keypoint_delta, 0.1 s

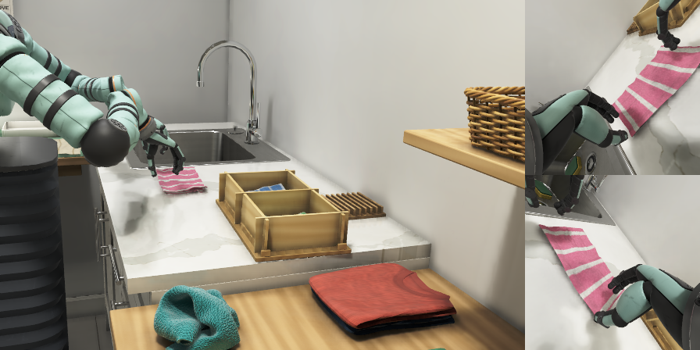R -236 389 1399, 3 100 1, 86 -3 51, 44, tips 12 11 104, 18 67 106, 4 68 106. L -292 379 1576, 7 100 1, -98 7 -19, 25, tips 13 -21 105, 18 -58 106, 4 -58 106. Base. Camera 443, 1 27 96, 100 -3 0

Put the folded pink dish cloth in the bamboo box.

R505497504499500490497501509t500500500i500500500m500500500 L498493506503499502503499500t500500500i500500499 B500500500
